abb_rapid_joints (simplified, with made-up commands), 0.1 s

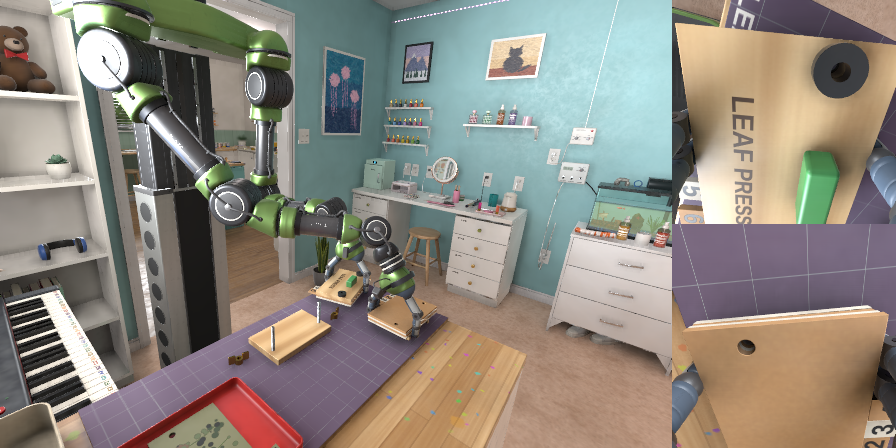R joints -31 33 53 -27 -54 -131, 648 80 899, 1 5 -100, -99 13 0, 103, tips 0 -59 146, 12 61 147, -12 61 147. L joints -8 -13 112 -11 -61 -160, 442 185 894, -1 -3 -100, 99 16 -1, 104, tips 0 61 146, 12 -60 147, -12 -60 147. Torso joints 734. Base. Camera 903 -597 1370, -52 80 -30, 83 56 4
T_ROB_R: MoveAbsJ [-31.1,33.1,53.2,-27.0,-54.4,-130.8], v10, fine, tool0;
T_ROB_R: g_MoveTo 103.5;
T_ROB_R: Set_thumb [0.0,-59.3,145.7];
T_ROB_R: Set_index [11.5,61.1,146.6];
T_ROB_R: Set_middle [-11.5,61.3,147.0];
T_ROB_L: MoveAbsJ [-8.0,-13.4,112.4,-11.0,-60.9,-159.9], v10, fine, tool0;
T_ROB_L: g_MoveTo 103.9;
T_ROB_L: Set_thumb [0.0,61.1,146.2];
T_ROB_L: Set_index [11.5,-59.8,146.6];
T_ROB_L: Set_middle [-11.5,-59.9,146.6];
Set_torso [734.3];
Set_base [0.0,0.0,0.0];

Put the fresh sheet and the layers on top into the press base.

T_ROB_R: MoveAbsJ [-31.1,32.4,57.9,-25.8,-57.8,-132.9], v200, fine, tool0;
T_ROB_R: g_MoveTo 88.7;
T_ROB_R: Set_thumb [0.0,-29.6,145.6];
T_ROB_R: Set_index [11.5,35.6,147.8];
T_ROB_R: Set_middle [-11.5,37.2,148.5];
T_ROB_L: MoveAbsJ [-8.0,-13.4,112.5,-10.9,-60.9,-159.9], v10, fine, tool0;
T_ROB_L: g_MoveTo 89.2;
T_ROB_L: Set_thumb [0.0,32.3,147.3];
T_ROB_L: Set_index [11.5,-32.4,147.5];
T_ROB_L: Set_middle [-11.5,-32.5,147.4];
